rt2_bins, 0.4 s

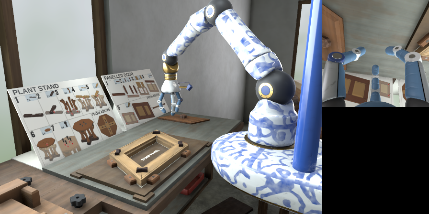R 549 -148 903, -2 -1 -100, 24 97 -1, 51, tips 0 -33 147, 29 17 147, -29 17 146. Base. Camera -140 848 1209, 59 -78 -23, -80 -60 -1

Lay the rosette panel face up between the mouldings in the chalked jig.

0 145 44 118 130 126 84 164 128 128 128 128 128 128 128 128 128 128 128 128
